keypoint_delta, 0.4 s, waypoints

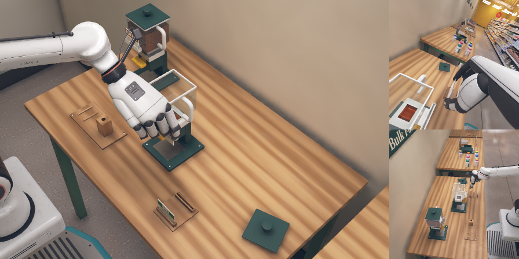R -69 918 810, 24 96 12, 67 -8 -74, 43, tips 21 22 176, 21 109 178, 9 62 97, -14 58 86, -31 57 79. Base. Camera 1169, 1 75 66, 100 -1 0

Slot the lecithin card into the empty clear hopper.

R474469570499496499480504522t500504500i500496500m500500500r500500500l501499501 B500500500
